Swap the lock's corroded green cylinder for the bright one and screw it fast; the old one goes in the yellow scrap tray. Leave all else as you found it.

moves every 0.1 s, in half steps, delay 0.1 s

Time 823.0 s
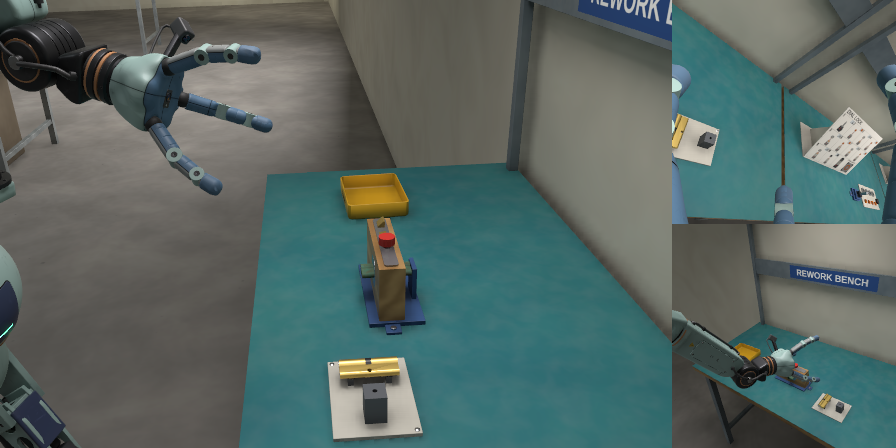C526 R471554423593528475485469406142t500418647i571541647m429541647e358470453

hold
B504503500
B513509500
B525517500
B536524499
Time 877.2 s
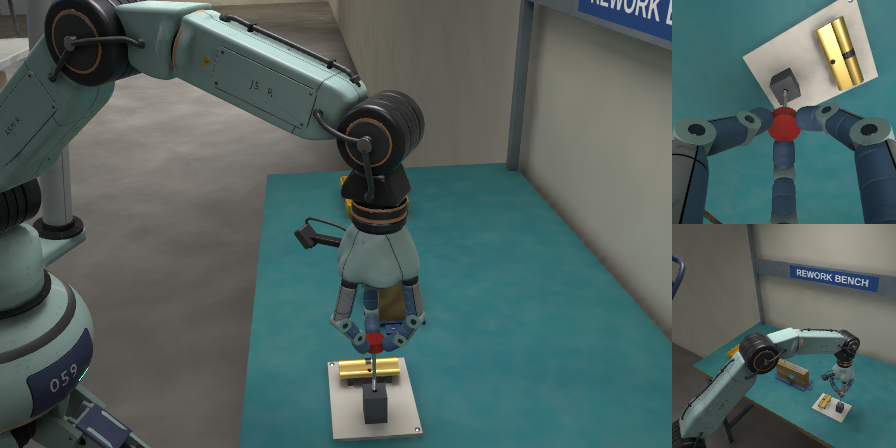C526 R507616406497600500582502558020t500482646i517509645m486508645e432532440

R500508500
Rt501521488i477483483m517489490
Rt501522488
Rt501522488i477482482
Rt501521488
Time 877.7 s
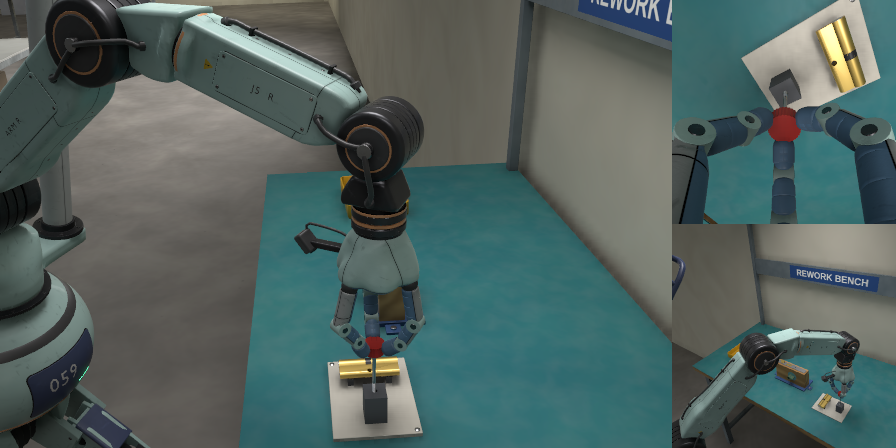C526 R507617406497600500582502558019t500482646i516509645m486508645e432532440

R500502500t501522487i476482481m518488489
R500516500t501523487i475481481m519488488
R500528500t501523487
R500534500t501524486i474481479m520487487
R500532500t501524486
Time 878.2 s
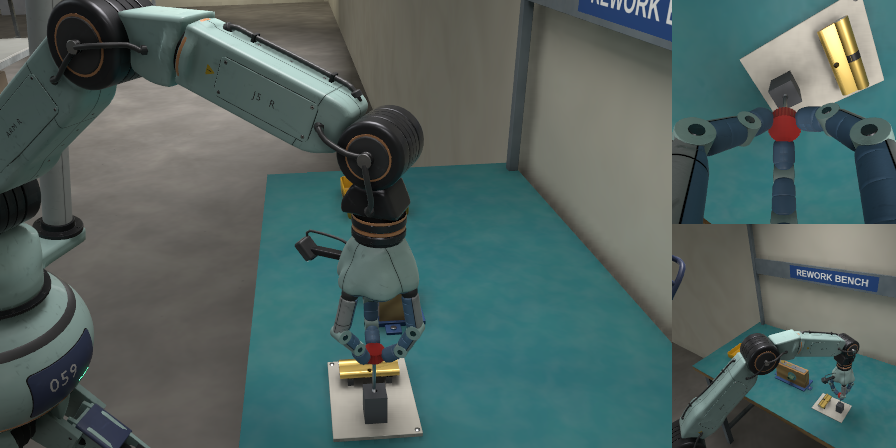C526 R507620406497600500582502558019t500482646i516509645m486508645e433533440

R500524500t501524485i473480478
R500516500t501525485m521486486
R500508500t501525485i472479477m522486486
R500504500t501525485m522486485
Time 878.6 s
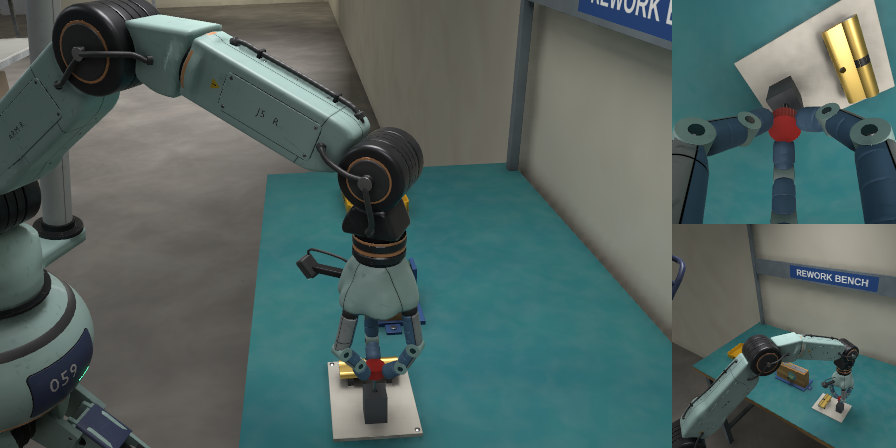C526 R507626406497600500582502558019t500482645i516509645m486508645e434534439

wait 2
Rt501513494i484488491m512492494
Rt500500499i499500500m501500500
Rt500498500i502501500m498501500
Rt500497500i503502500m497502500
Rt500490500i509505500m489506500
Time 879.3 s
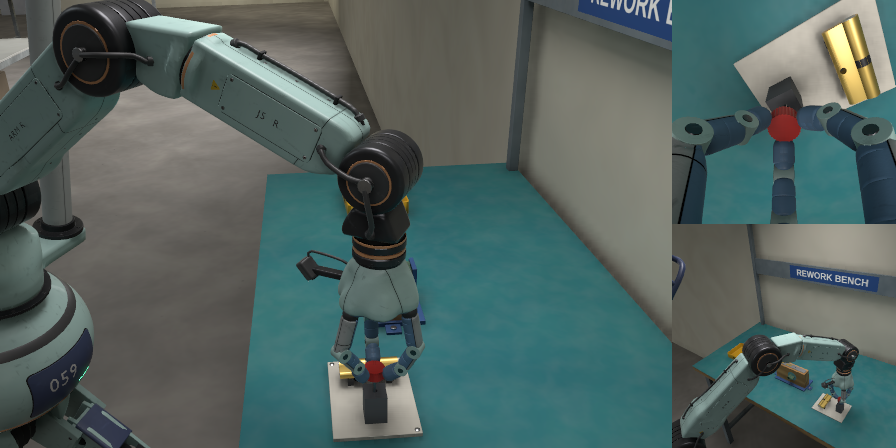C526 R507626406497600500582502558023t500480646i518510646m485509646e434535439

Rt500488500i511506500m488507500
Rt500492501i507504501m491505501
hold
R500490500
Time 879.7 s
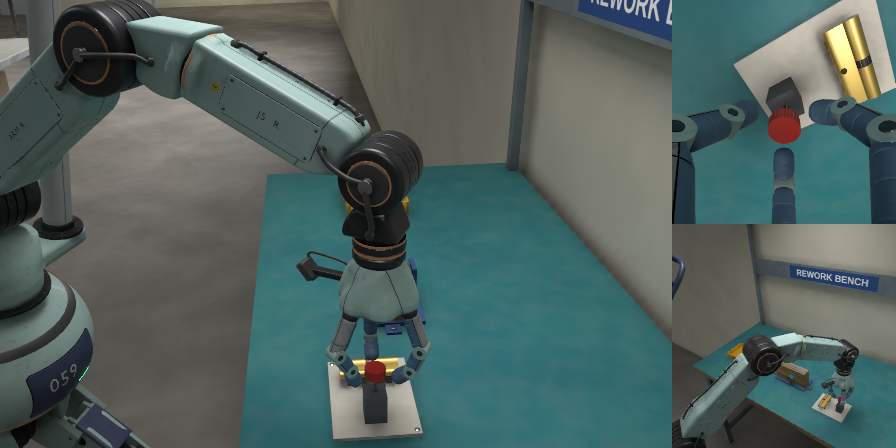C526 R507626406497600500582502558047t500469646i528516646m474515646e434535439

R500476500
R500458503502502499500
R497442510502508496500
R494444532503512490500
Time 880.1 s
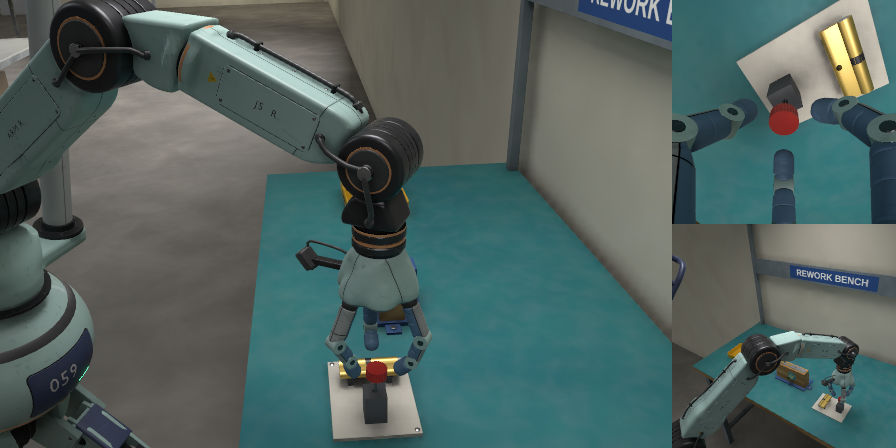C526 R507620407498600501583501556047t500468647i528516647m473515646e432531440

R491464567503516488500
R490482593504520489500
R489492604504520489500
R487498605505520486500
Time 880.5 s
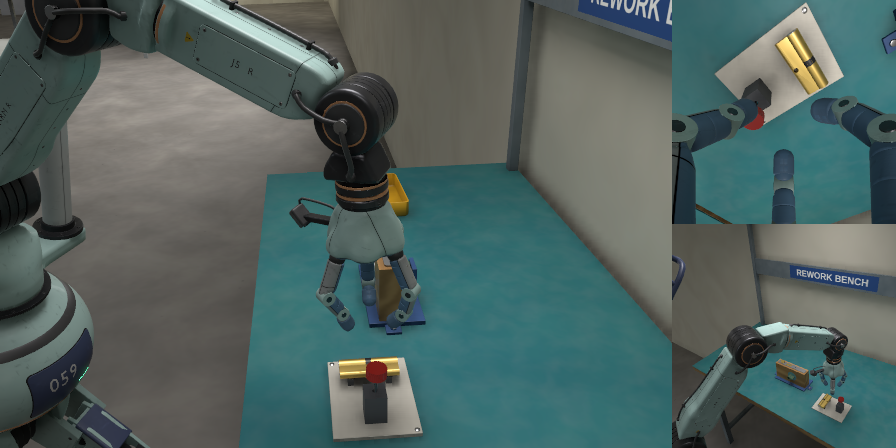C526 R506613423506600503589493545047t500468647i528516647m473515646e423520449

R486500604505520486500
R487500605505520486500
R487500605505520486500
R487500605505520486500
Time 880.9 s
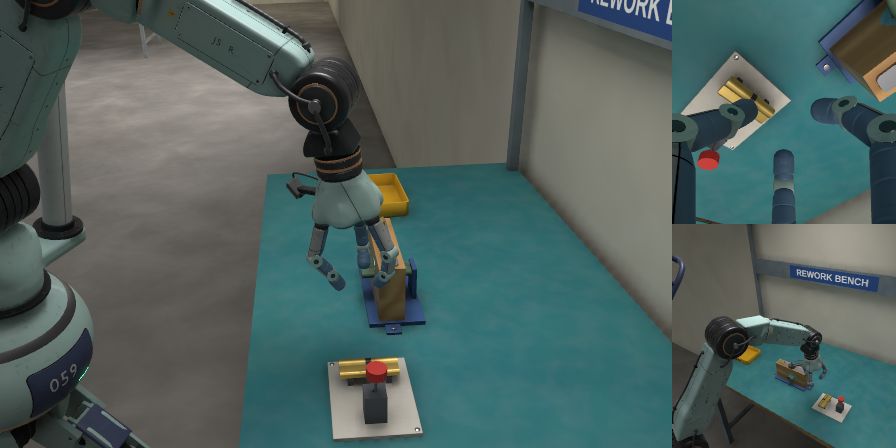C526 R504613443516599503593484533047t500468647i528516647m473515646e416514456

R487500605506520488500
R488506600506518488500
R489516594506518488500
R492530574504516489500
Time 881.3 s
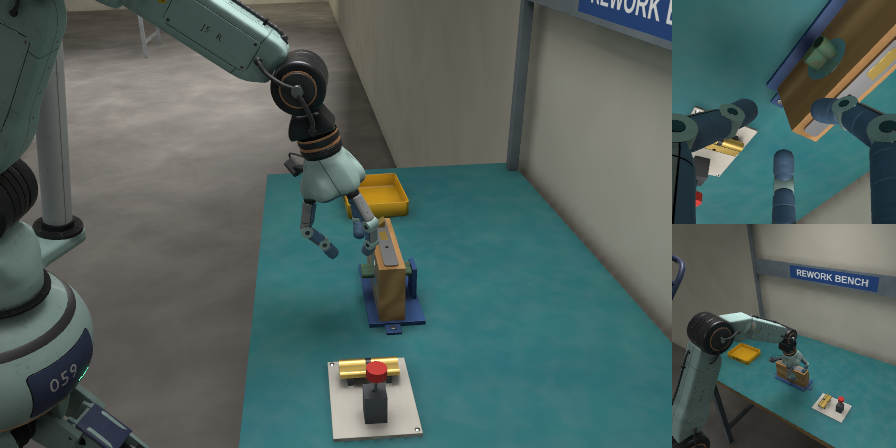C526 R501613465526596503595474518047t500469647i528516647m473515646e409509462

R495548546504514489500
R497552522504512492500
R499542508
R500524503502502499500
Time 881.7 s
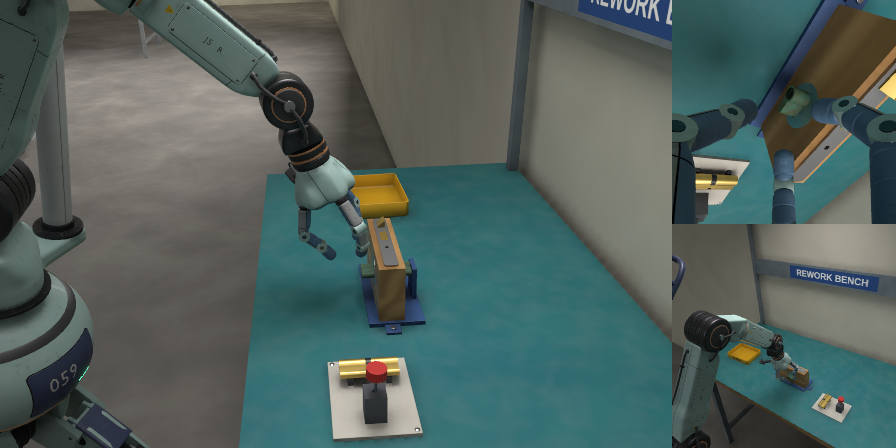C526 R500623477534594502594466506047t500469647i528516647m473515646e412510466

R499512498
hold
hold
hold
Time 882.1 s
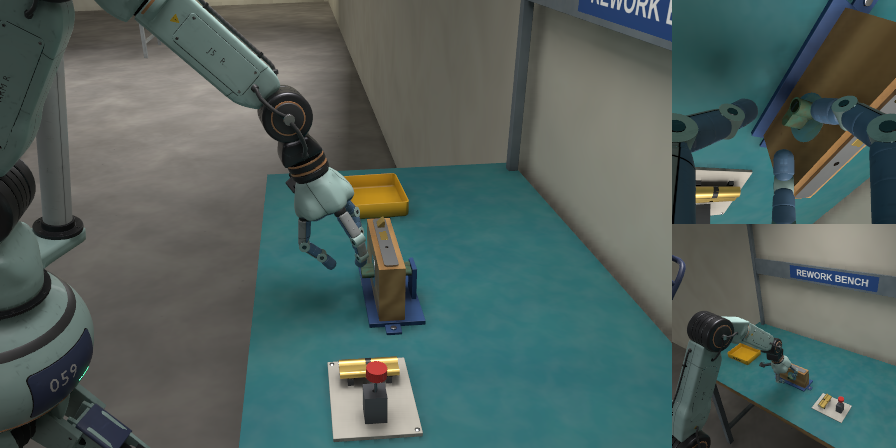C526 R500625477534594502594466505047t500469647i528516647m473515646e412511466

Rt500505502
Rt500509499
Rt500516494
Rt500516493
Rt500515492
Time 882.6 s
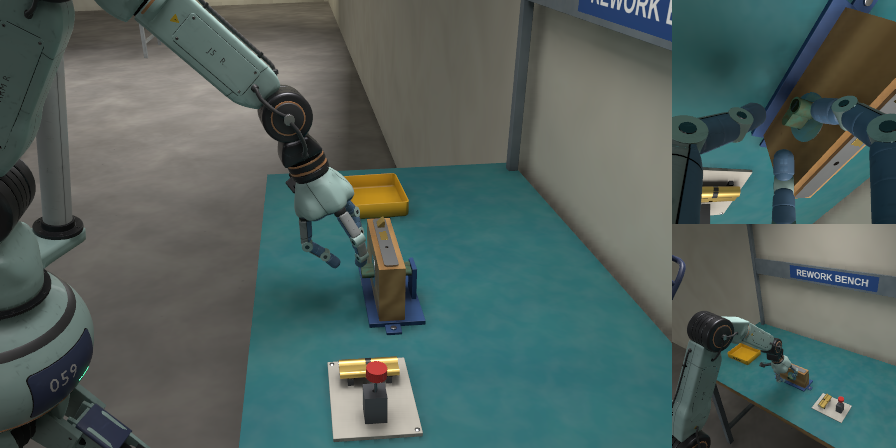C526 R500625477534594502594466506041t500478645i528516647m473515646e412511466

Rt500514491
Rt500514490
Rt500511492
Rt500509494
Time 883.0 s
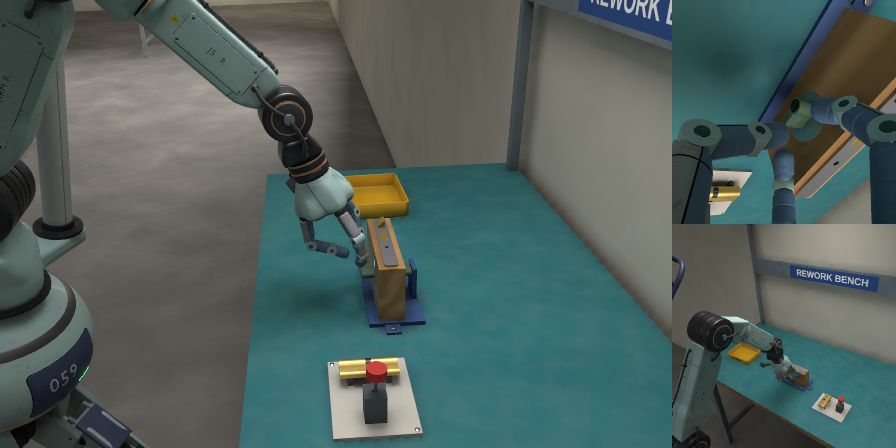C526 R500625477534594502594466506028t500498634i528516647m473515646e412511466

Rt500508495
Rt500508495
Rt500509488
R501502502t500509492
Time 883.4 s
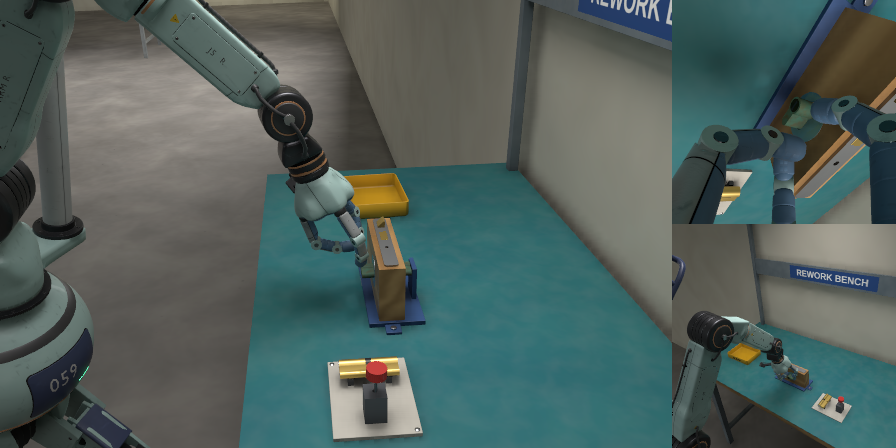C526 R500625477534594502594466506033t500510627i528516647m473515646e412511466

R504510502t500509491
R507522500t500508491
R509530498t500508491
R508532501t500505493
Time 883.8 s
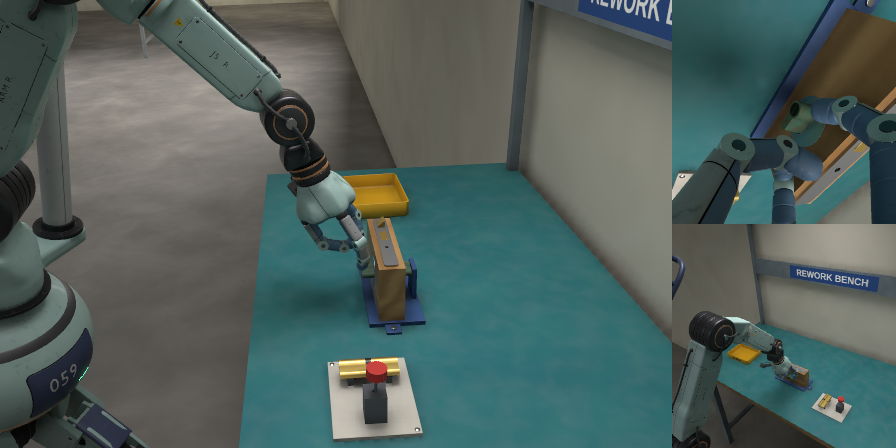C526 R501628477534594502594466506040t500521614i528516647m473515646e414512466

R508526501t500503495
R506518501
R503510500t500501497
Rt500501497
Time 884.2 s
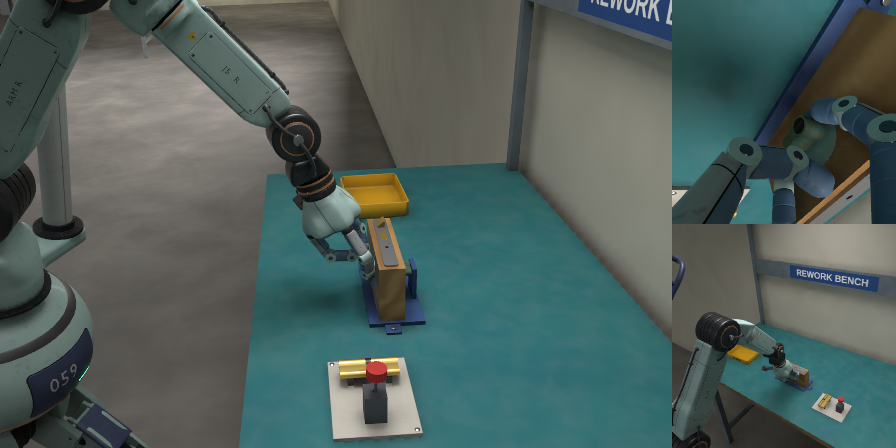C526 R503634477534594502594466506044t500527607i528516647m473515646e419515466

Rt500501497
Rt500500497
Rt500500497i496498501m504498501
Rt500500497
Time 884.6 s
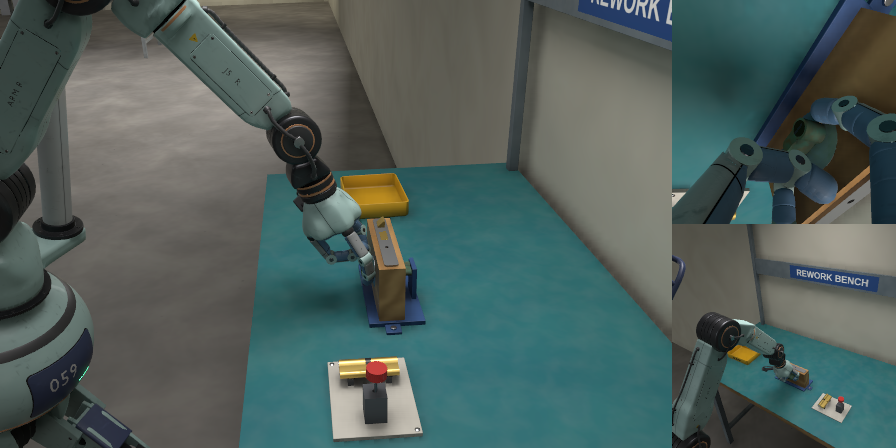C526 R503634477534594502594466506044t500527603i528516647m473515646e419515466

Ri495497500m504498500
Ri494497500m506497500
Rt500501501i494497499m506497499
Rt500501502i494497499m506497500
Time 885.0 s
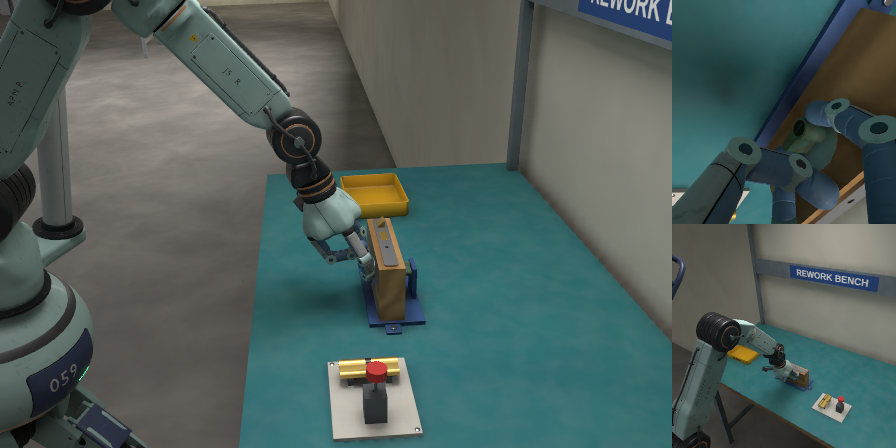C526 R503634477534594502594466506038t500528600i523513648m477513648e419515466

Ri492497498m507497499
Ri491497498m508497498
Ri490497497m510497497
Ri490498496m511499496
Ri489499496m512500496
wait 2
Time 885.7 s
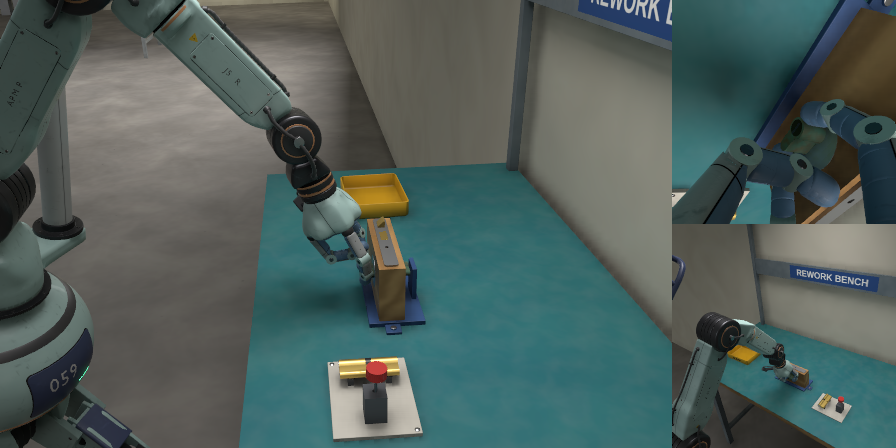C526 R503634477534594502594466506036t500529602i521511647m478511648e419515466

R490498500
R479498499
R472498499
R470498497
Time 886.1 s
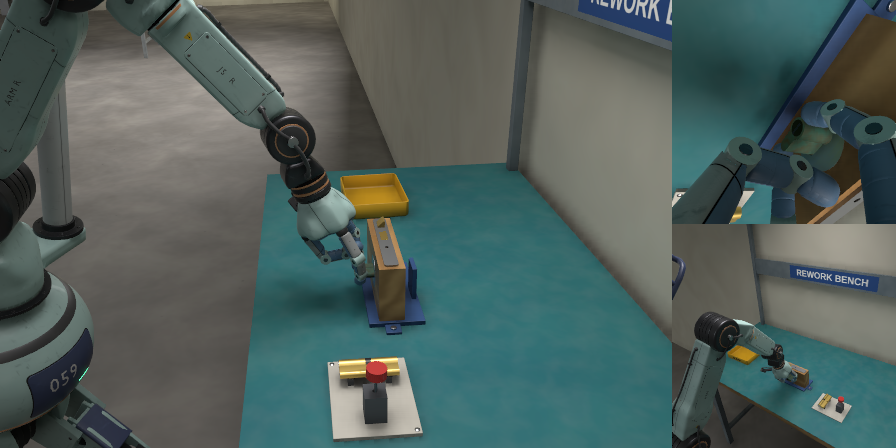C526 R500634477534594502594466505036t500529602i521511647m478512648e417514466

R473500498
R476500498
hold
hold
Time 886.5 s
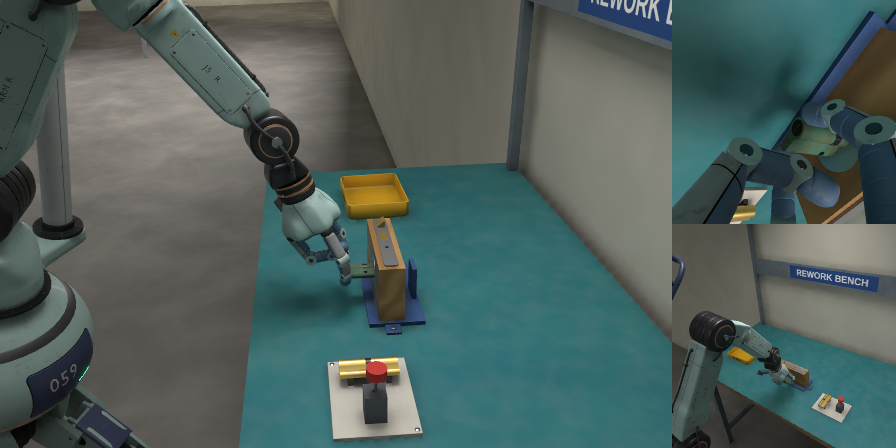C526 R494634477534594502594466506036t500529602i521511647m478512648e414512466

R500498500
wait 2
R500500500
Ri505503500m495503500
Ri504502499m496502499
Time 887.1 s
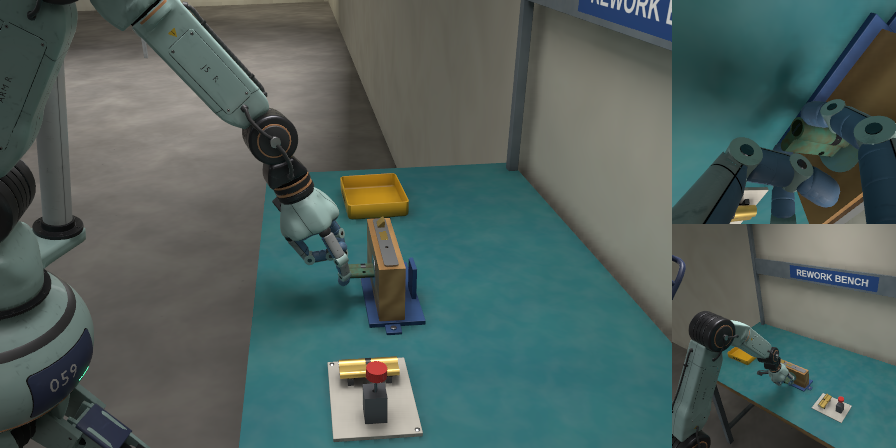C526 R494634477534594502594466506036t500529602i522511647m478512648e413511466

Ri504502499m496502499
Ri504503500m496503500
Rm498502500
hold
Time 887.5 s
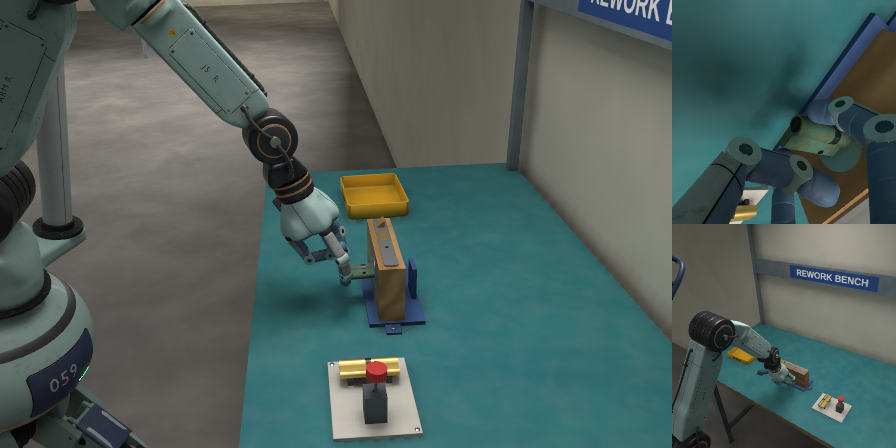C526 R494633477534594502594466506044t500529602i527515647m473515647e413511466

hold
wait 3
R510500500
R521502501
R527504502
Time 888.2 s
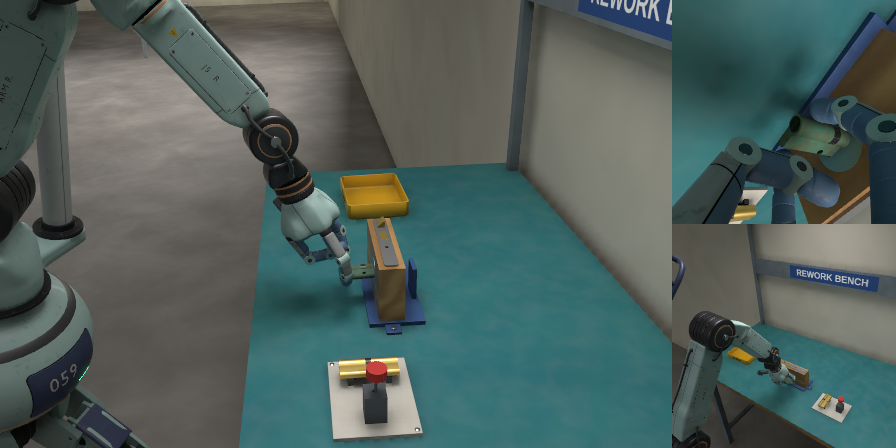C526 R495633477534594502594466506045t500529602i528516647m472515647e414512466

R530504503500498500500
R527502502
R520500503
R510500500
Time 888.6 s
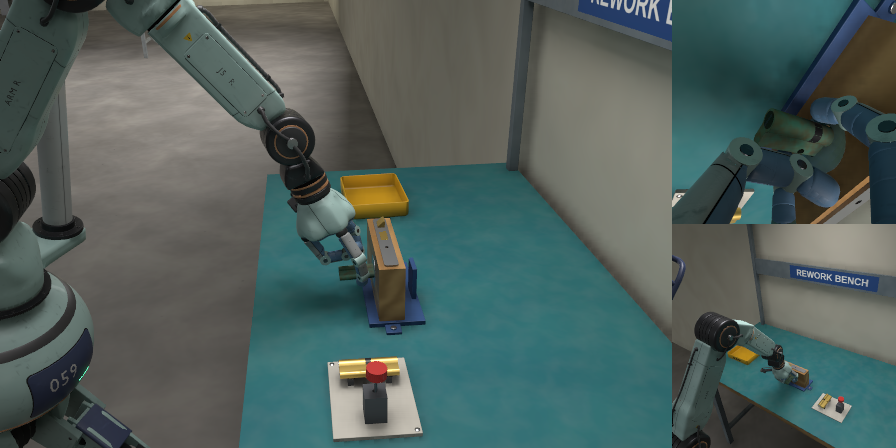C526 R501634477534594502594466506045t500529602i528516647m472515647e418514466

hold
R500500500
hold
Ri495497500m506497500
